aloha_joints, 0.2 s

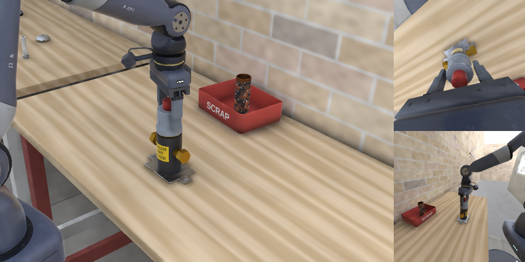R joints 15 26 89 0 64 -166, 469 -112 992, 1 0 -100, 49 87 1, 65. Torso joints 490. Base. Camera -315 -719 1509, 72 49 -49, 57 -82 2
[0.269, 0.451, 1.562, 0.005, 1.124, -2.903, 0.59, 0.490, 0.000, 0.000, 0.000]

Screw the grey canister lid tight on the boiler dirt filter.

[0.268, 0.452, 1.559, 0.005, 1.127, -2.889, 0.23, 0.490, 0.000, 0.000, 0.000]
